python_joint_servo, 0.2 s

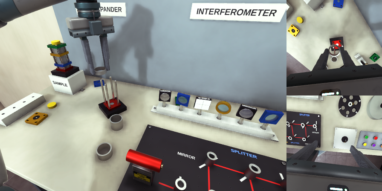R joints 6 134 21 117 140 -90 34, 365 -374 240, 0 0 -100, 0 -100 0, 128. L joints 133 57 -105 103 -62 106 -72, 507 366 188, 0 0 -100, 87 -49 0, 45. Torso joints 513. Base. Head 23 35. Camera 134 34 396, 76 32 -57, 39 -92 0
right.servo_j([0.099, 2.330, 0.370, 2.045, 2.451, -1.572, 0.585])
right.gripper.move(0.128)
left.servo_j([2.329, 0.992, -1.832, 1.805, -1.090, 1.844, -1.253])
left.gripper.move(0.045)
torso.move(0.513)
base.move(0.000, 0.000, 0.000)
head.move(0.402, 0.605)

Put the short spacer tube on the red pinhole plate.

right.servo_j([0.100, 2.330, 0.370, 2.047, 2.451, -1.570, 0.587])
left.servo_j([2.296, 0.967, -1.834, 1.848, -1.091, 1.783, -1.200])
left.gripper.move(0.039)
